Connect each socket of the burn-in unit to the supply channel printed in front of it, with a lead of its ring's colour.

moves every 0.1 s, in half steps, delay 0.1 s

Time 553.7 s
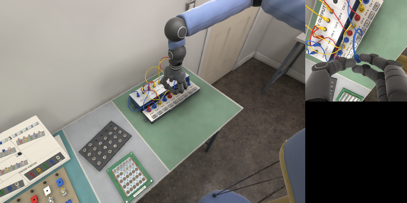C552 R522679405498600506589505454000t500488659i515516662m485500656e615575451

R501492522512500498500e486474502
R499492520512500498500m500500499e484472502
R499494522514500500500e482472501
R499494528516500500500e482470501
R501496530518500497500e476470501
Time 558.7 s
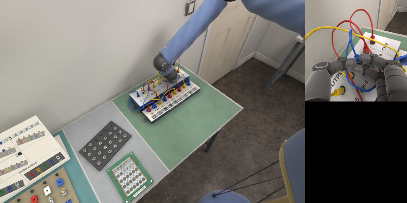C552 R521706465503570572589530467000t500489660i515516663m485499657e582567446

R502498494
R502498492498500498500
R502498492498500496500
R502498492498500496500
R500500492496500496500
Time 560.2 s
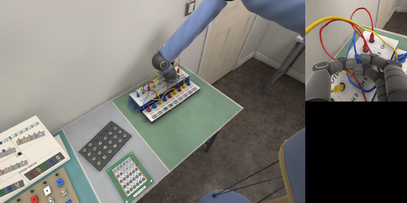C552 R521706464505573569591526466000t500489660i515516663m485499657e582566446

R502494506t500521484i500476486m500491493
R502496506t500518487i500478488m500494495
R502498504t500514490i500481490m500497497
R502500500t500511492i500484492m500499499
hold
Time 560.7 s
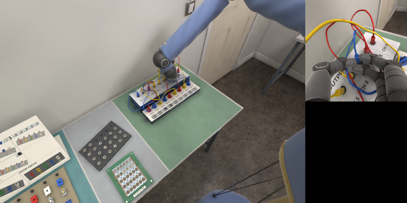C552 R521705466504573569590526466000t500489660i515516663m485499657e585566447

hold
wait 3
R500498498
hold
R502500498
hold
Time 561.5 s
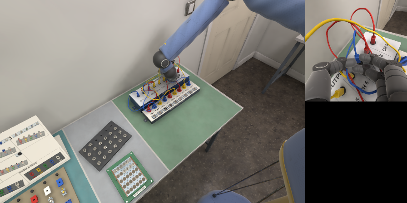C552 R521706466504573569590526466000t500489660i515516663m485500657e584566447

R502500496
hold
R500498494
hold
R502496494t500513492i500483492m500497498
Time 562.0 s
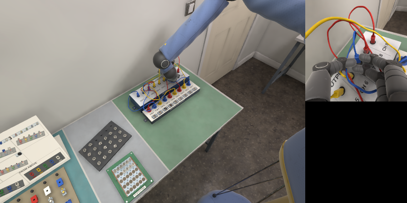C552 R521707466504573569590526466000t500489660i515516663m485500657e584567447

R502498494t500515490i500481490m500496497
R500498492t500517488i500480489m500494496
R500498490500500498500t500519487i500478488m500493495
R500498490500500496500t500520485i500476487m500491494
R500498490500500496500t500522483i500475485m500490493
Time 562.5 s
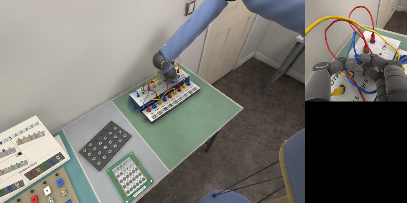C552 R521707465505573569590526466000t500489660i515516663m485500657e583567446

R502498490500500496500
R502498490500500496500
hold
hold
hold
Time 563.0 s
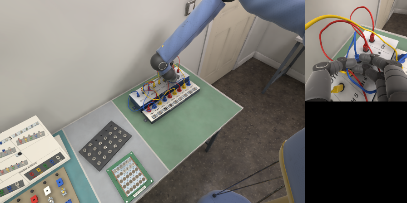C552 R520707464507573568591523466000t500489660i515516663m485499657e580567446

hold
R502500494
R502502494
R502504494
R502504494
R502504496
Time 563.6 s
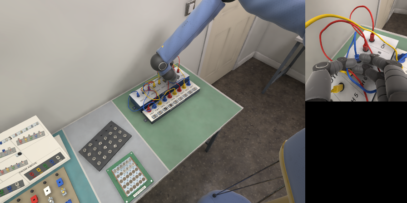C552 R520707463507573568591523466000t500489660i515516663m485499657e580568445

hold
hold
hold
R504506496
R504508496
R504510496
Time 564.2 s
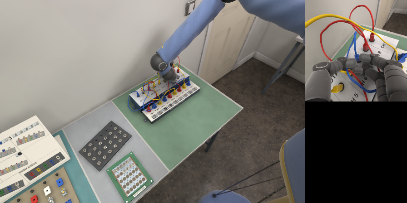C552 R520707463507573568591523466000t500489660i515516663m485499657e580568445

R504512496498500500500
R504510496492500500500
R504508496486500500500
R504506496482500501500
R504506496482498501500
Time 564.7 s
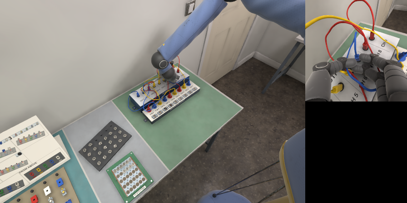C552 R520709463507576564591522464000t500489660i515516663m485499657e584567447

hold
hold
hold
R502502496t500519488i500478489m500494497
R504498496t500500504i500496503m500513510
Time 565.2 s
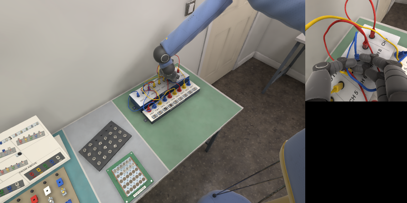C552 R520709463506581558591519463000t500489660i515517663m485499657e589566448

R504496496t500474515i500520513m500531516
R504494498500500500500t500464515i500530514m500538517
Rt500461511i500533510m500537513
R506500496t500472503i500526504m500541511
R508484486t500483499i500517501m500543509
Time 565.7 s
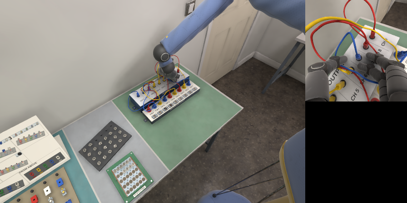C552 R520707463506582557591520463047t500459675i515541678m485515668e590565448

R505460474t500487500i500501500m500512505
R503434460t500494502i500479495m500467482e502476504
R500412446500494498500t500512503i500467492m500445471e506466504
R504404434500472496500t500523500i500468491m500455472
R514414430500450492500t500501498i500509501m500521510
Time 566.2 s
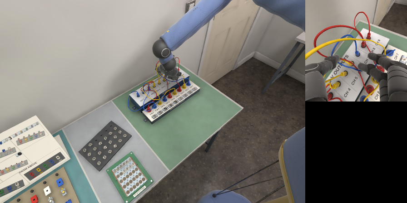C552 R520694455505582557592519465055t500443678i515536675m485505661e593560449

R522436435502436490500t500501497i500521506m500546524
R522456439504432492500t500494498
R520464437504434496500t500495498i500513503m500530509
R524472435506438500500t500493499i500503501m500517504
R532484437508444500500t500498500
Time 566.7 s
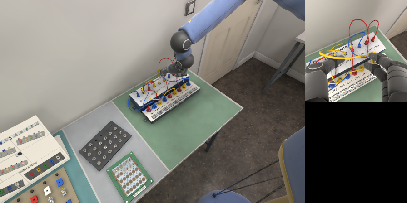C552 R524679439481581555598509520065t500454676i515546678m485536675e614559452

R536494435510450498500
R538504431510456498500i500499500
R538508427510460500500
R544510419508468500500
R549514409506476500500
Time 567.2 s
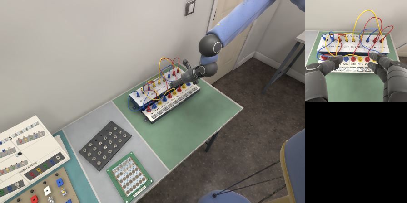C552 R533679421460577549579502561072t500452676i515547678m485546678e640563452

R545516413502486500500
R538516427
R526514443
R519508459e512506498
R509500476e520504497
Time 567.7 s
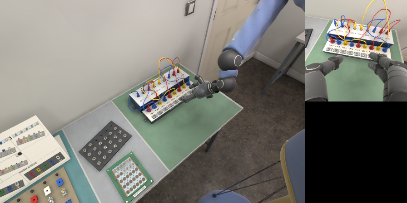C552 R544684401455576547572500570072t500452676i515547678m485546678e641565451

R504496488500500500500e518500497
R498494494e512498498
Re510498500
hold
hold
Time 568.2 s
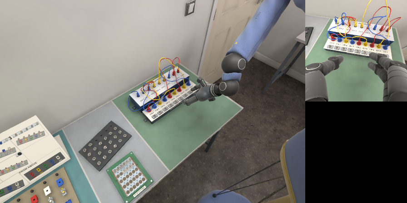C552 R546685399455576547572500570072t500452676i515547678m485546678e643566451

hold
hold
hold
hold
hold
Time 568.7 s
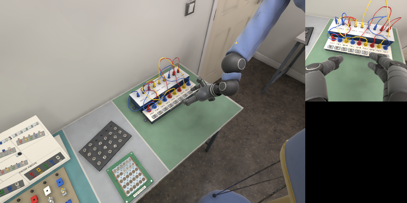C552 R546685399455576547572500570072t500452676i515547678m485546678e643566451

hold
hold
hold
hold
hold
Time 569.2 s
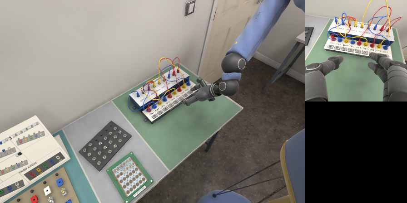C552 R546685399455576547572500570072t500452676i515547678m485546678e643566451

done
